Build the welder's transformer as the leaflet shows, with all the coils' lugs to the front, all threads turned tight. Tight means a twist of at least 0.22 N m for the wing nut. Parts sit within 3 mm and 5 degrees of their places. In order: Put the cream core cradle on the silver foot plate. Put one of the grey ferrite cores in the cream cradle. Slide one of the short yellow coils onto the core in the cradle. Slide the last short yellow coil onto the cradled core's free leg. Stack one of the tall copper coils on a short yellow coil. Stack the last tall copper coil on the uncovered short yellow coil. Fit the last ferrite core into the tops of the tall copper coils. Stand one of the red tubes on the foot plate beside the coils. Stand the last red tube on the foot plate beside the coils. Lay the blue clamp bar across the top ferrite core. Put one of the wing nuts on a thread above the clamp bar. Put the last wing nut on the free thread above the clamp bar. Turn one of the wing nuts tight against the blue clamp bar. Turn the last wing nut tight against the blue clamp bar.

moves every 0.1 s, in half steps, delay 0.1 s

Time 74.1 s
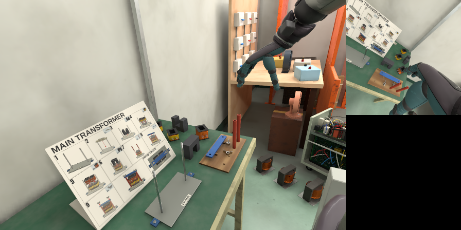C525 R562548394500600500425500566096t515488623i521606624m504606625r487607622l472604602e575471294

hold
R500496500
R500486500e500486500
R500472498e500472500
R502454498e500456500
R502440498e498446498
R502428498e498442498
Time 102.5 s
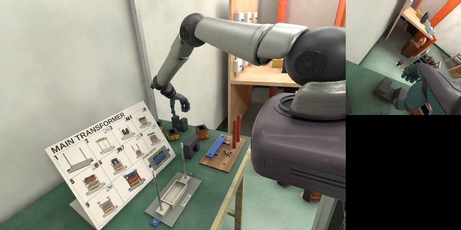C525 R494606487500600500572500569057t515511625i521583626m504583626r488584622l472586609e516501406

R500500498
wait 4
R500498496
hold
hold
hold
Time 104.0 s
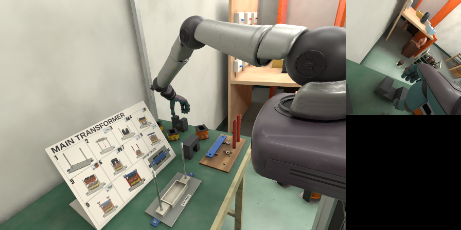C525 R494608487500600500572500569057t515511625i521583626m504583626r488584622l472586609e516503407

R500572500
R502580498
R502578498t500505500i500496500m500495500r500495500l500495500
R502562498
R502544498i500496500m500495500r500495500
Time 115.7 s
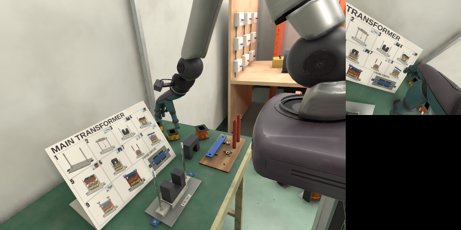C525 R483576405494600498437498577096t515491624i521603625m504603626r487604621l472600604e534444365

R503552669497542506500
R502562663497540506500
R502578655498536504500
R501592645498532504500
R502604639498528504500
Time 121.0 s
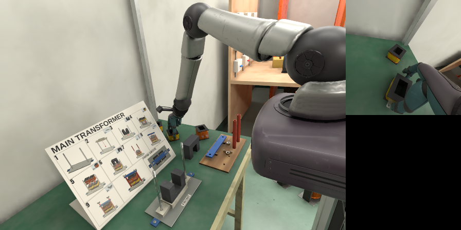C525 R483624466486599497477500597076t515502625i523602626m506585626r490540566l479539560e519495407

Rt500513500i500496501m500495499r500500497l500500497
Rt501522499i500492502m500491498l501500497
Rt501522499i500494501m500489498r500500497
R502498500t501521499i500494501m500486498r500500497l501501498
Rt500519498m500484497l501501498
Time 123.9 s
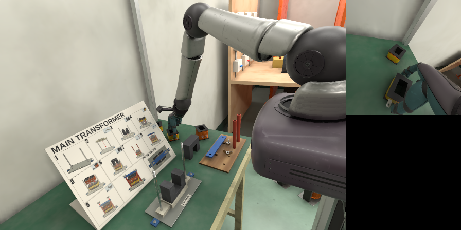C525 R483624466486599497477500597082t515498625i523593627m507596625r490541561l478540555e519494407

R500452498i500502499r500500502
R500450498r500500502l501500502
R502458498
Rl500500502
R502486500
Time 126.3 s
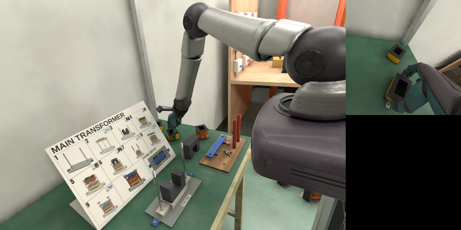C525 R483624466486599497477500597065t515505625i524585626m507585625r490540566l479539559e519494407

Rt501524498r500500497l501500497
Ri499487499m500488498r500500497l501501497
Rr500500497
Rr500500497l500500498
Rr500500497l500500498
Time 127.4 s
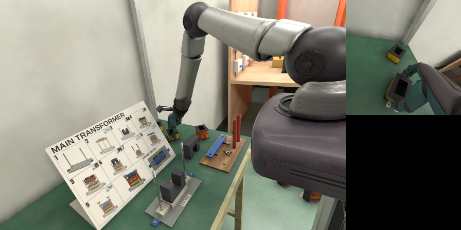C525 R483623466487599497477500597062t515507625i523585626m506585625r490540558l479540552e519494406

R500382500
R503368494
R504362482500496500500t502523498r500502499
R501364462500492500500
R502368436500484500500
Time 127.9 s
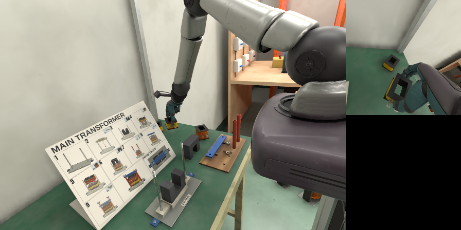C525 R483603465486599497477500597062t514507625i523585626m506585625r490541556l478541551e521477399

R502372410500480500500
R502378388500474500500
R501386374500472500500
R500402361500468498500
R499420351500466498500
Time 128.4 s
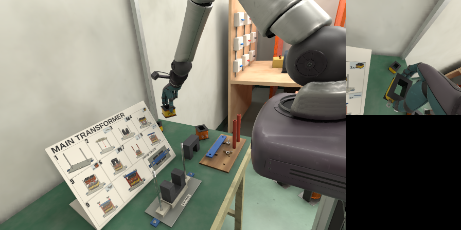C525 R483579449487599496464499593063t515507625i523585626m506585625r490543556l478541551e530456385

R498440341500466500500
R499458333500466500500
R499470329500466500500
R497480325498464500500
R497490327498464500500
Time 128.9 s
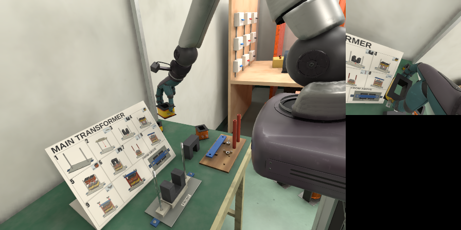C525 R482568419488599494445499584063t515507625i523585626m506585625r490543556l478541551e540443369

R497502329498466500500
R498522335498468500500e496494472
R496542339498470500500e473508490
R498562345498470500500e445524509
R497576351498472500500e416540517
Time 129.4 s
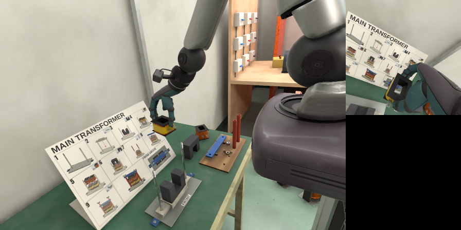C525 R480570387490599491428499569063t515507625i523585626m506585625r490543556l478541551e542439361

R498586367498476500500e395558525
R500596390498480502500e381576534
R501602422498486502500e378592541
R502602452e386602546
R502586476e410590540
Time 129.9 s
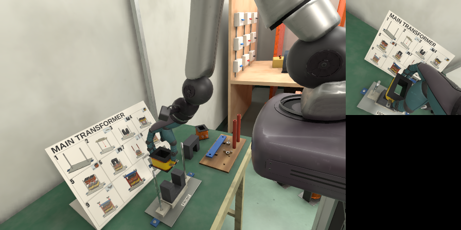C525 R479587363492599489418500557062t515507625i523585626m506585625r490543556l478541551e523450366

R505564490500498500500e437572531
R504538496e464544519
Re485522511
hold
hold
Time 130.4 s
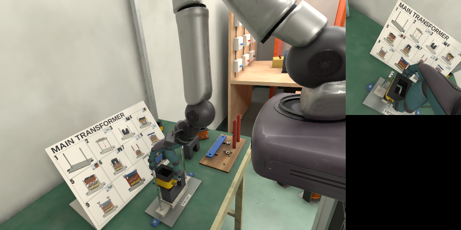C525 R479599359492599488417500556062t515507625i523585626m506585625r490543556l478541551e510463372

hold
hold
hold
R504496502
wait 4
R502500502
R502506502498500500500
R502512502
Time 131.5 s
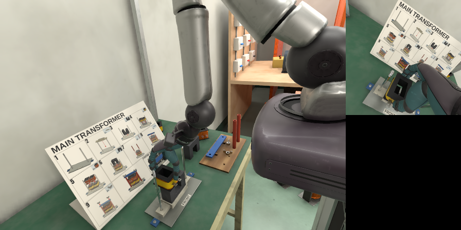C525 R479600360492599488417500556062t515507625i523585626m506585625r490543556l478541551e510463372

R502516500
R502516500
R502516500
hold
hold
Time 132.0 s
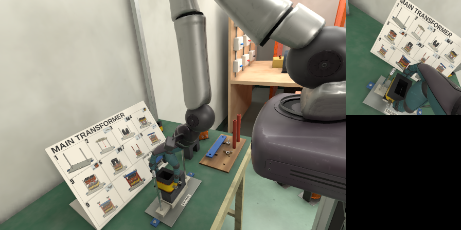C525 R479603360492599487417501556062t515507625i523585626m506585625r490543556l478541551e508467374

R504500500
hold
hold
R502514500
R502530500
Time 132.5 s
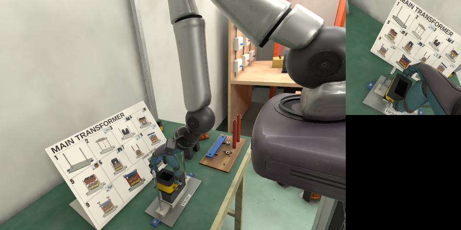C525 R479604360492599488417501556062t515507625i523585626m506585625r490543556l478541551e507468374

R502546500
R502554500
R502546500
R504532500
R504516500
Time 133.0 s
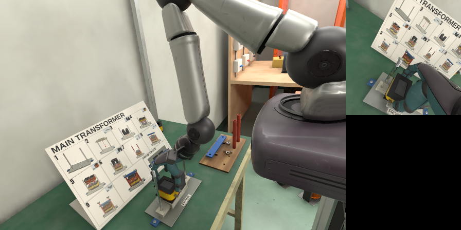C525 R479613360493599487417501556062t515507625i523585626m506585625r490543556l478541551e502477377

hold
hold
hold
R502500500t501518499i499491499m500492499
Rt500506500i500497500m500497500
Rt500499500i500501500m500501500
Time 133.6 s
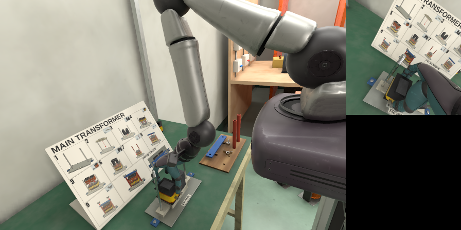C525 R479614360492599488417500556063t515507625i523585626m507585625r490543556l478541551e501480378

Rt500497500i500503500m500503500
Rt500495500i500505500m500505500
Rt500492500i500510500m500510500r500500503l500500503
Rt500494500i500507500m500508500r500499504l500499503
Rt500498500r500498507l501498506
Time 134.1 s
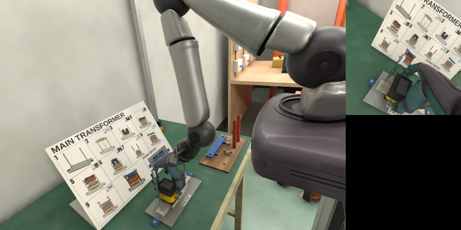C525 R479614360492599488417501556075t515501625i524591626m507590625r490543556l478541551e501480378

Rm500501500r500499504l500499504
Rr500501504l500500503
Rr500500502l500500502
Rr500500502
hold
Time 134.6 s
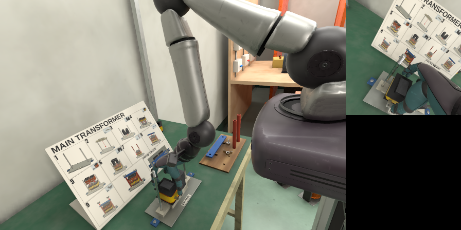C525 R479614360492599488417501556081t515499625i524595626m507595625r490541564l478540558e501480378

Rr500499501l501500501
Rr500499501
hold
R502486500r500500501l500499501
R502472500t500499500i500502500m500501500
R504444500
R504418500
R502392500
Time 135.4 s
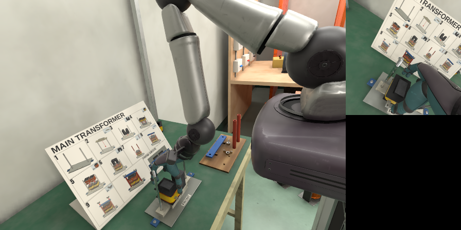C525 R479611360492599488417501556083t515498625i524596626m507596625r490540566l479539560e502476377

R502376502
R503372508
R506378519500502500500
R506398545500508498500
R507422575500514498500
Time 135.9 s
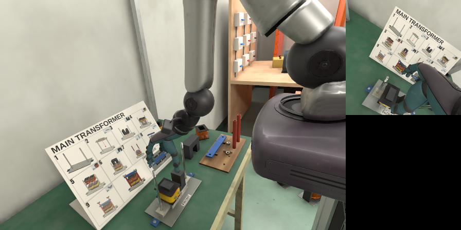C525 R479589361492599488417500556084t515498625i524597626m507596625r490540566l479539560e520453367

R508450611500522496500
R510472641503526494500
R510488659503530494500
R511496668503532494500
R511498672503532494500
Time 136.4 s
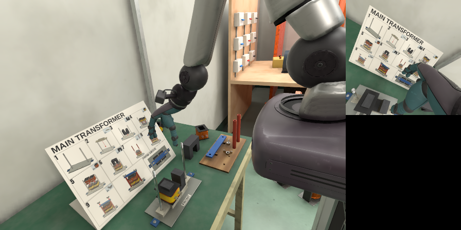C525 R480579381493599489425502566084t515498625i524597626m507596625r490540566l479539560e534444366

R513498672505532494500
R513498672505532494500
R513498672505534494500
R513498672505534494500
R511498672505534494500
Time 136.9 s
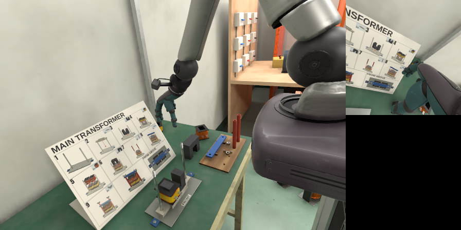C525 R482579414495600492441504581084t515498625i524597626m507596625r490540566l479539560e533448373

R511498670505532494500
R511498670505532494500
R511498670505532494500
R511498670507532495500
R511498670506532497500
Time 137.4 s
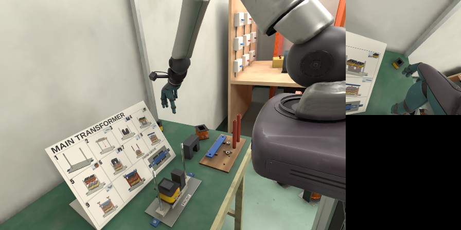C525 R485579447498600494460504592084t515498625i524597626m507596625r490540566l479539560e524456379

R509498667506532497500
R510496659506530497500
R509498645506528497500
R506498615504522496500
R505498583504516498500
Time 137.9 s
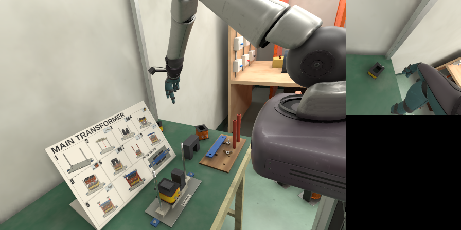C525 R487579478500600498480502598084t515498625i524597626m507596625r490540566l479539560e512472386

R504498549
R504498524502506500500
hold
hold
hold
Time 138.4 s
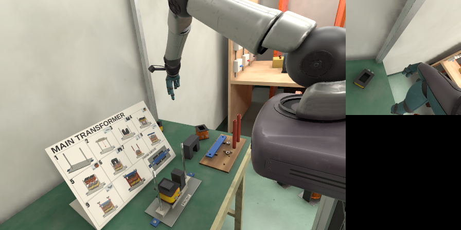C525 R487579489501600499487501599084t515498625i524597626m507596625r490540566l479539560e509480390

hold
hold
R502498498
hold
R502498496
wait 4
B504502500
B514508500
B529515500
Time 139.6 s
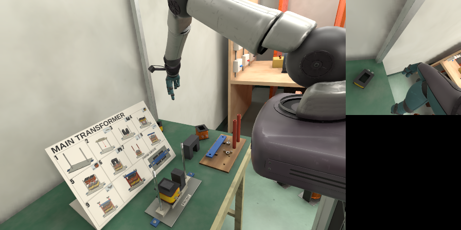C525 R487579489500600499488501599084t515498625i524597626m507596625r490540566l479539560e509480390

B542521500
B547524500
B544523500
R504496498 B534519500
B520511501
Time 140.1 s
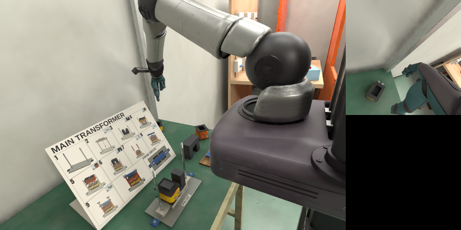C525 R464580492501600499488501599084t515498625i524597626m507596625r490540566l479539560e487480392

hold
hold
hold
hold
hold
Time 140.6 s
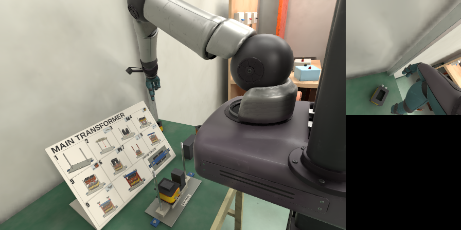C525 R460579493500600499488501599084t515498625i524597626m507596625r490540566l479539560e482479393

hold
hold
hold
hold
hold
R502512498
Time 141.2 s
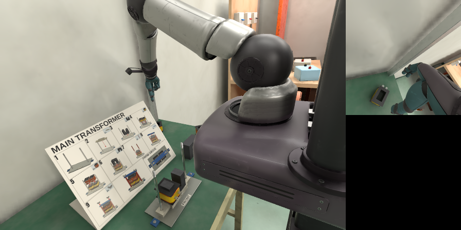C525 R459579493501600499487501599084t515498625i524597626m507596625r490540566l479539560e482480393

R502528498
R502558500
R502584500
R504614500
R504632500
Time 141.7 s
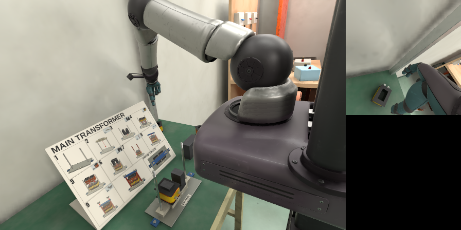C525 R459588493501600499487501599084t515498625i524597626m507596625r490540566l479539560e481484395

R504636498502500502500
R504624500
R504598498
R502570498
R502540498
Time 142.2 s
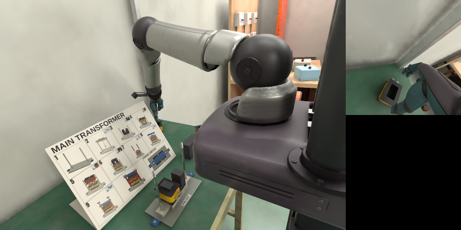C525 R460611493500600500487500599084t515498625i524597626m507596625r490540566l479539560e479499401

hold
hold
hold
hold
R500506498
R500514498
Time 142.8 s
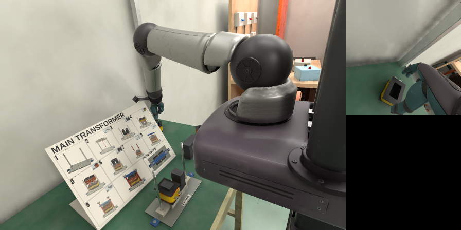C525 R460615493500600500487500599084t515498625i524597626m507596625r490540566l479539560e479503402

R502532498
R502544500t500504500i500496500m500495500
R502546500
R502538500t500504500i500496500
R500524498t500504500i500496500m500495500
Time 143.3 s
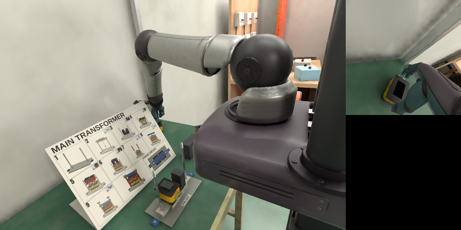C525 R460622493500600500487500599076t515501625i524593626m507592625r490540566l479539560e479508403

Rt500504500i500496500m500495500
Rt500501500i500496500m500495500
Rt500498500i500496500m500495500
Ri500496500m500495500
Ri500496500m500495500
R502498498i500495500m499500500
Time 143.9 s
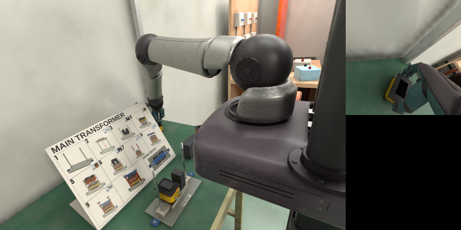C525 R460624493500600500487500599068t515502625i524585625m507584626r490540566l479539560e479511404

Ri500495500
Ri500495500m500501500
R502498498t500505500i500498500m500496499
Rt501514501i499495500m500492499r500500497l501501498
Rt501523500i499491499m500488498
Rt501524499i499489499r500500497l501500497
Ri499488499m500488498r500500497l500500497
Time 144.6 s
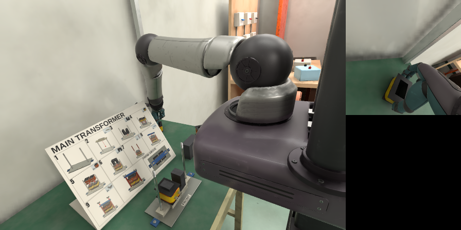C525 R460624493500600500487500599064t515503625i523582626m506582625r490541565l479539559e479511404

Rr500500497
Rr500500497l500500498
R502496498r500500497l501501498
R502486498
R502468498r500501497l500501498
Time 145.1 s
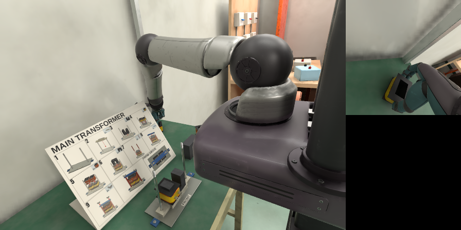C525 R460624493500600500487500599063t515504625i523582626m506582625r490540559l479540554e479511404

R500438500
R500410500
R500382500r499501499l500501498
R502368498
R505360492500506500500
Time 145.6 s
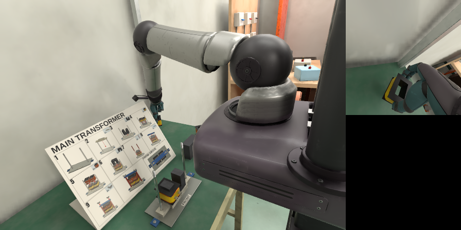C525 R460611493500600500487500599063t515504625i523582626m506582625r490542557l478541552e479502402

R510362481500516498500t500523498r500501499
R518370459498538498500
R526378438498562498500
R536386413498590498500
R543390395502610498500
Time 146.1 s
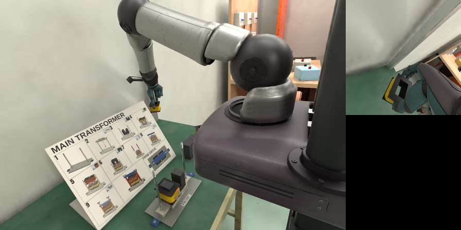C525 R462587487500600499507501600063t515504625i523582626m506582625r490542556l478542551e474487389

R548392384502624498500e417544346
R551394376504628496500e439542372
R552402370502622496500e461528394
R552412364502608496500
R551430354500586496500
